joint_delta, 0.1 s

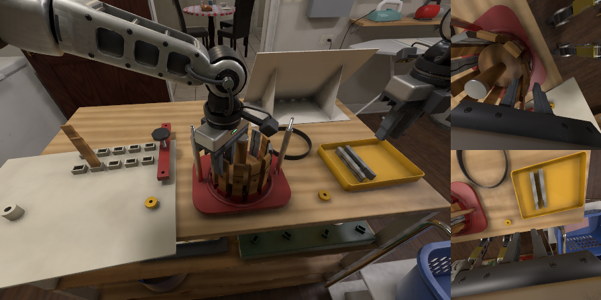R joints 101 57 -91 91 -84 98 20, 473 -314 203, 0 0 -100, 25 -97 0, 22. L joints 113 18 -116 101 -70 69 133, 407 39 139, 0 0 -100, -85 53 0, 30. Torso joints 475. Base. Head 5 44. Camera 122 8 462, 71 7 -70, 10 -100 0

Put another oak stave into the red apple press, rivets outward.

L500500499500499499501506 B500500500 E501500
